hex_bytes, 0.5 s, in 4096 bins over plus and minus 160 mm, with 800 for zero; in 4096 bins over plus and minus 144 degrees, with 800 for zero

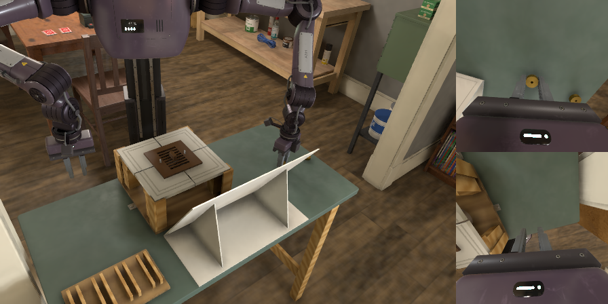R -367 684 722, 0 100 1, -90 0 -43, 23. L 273 821 986, 0 100 0, 62 0 78, 25. Base. Camera 846, 5 62 78, 100 -8 0

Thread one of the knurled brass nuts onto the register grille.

800800800800800800C9AA2246A48C7FD8058B2DC0800800800
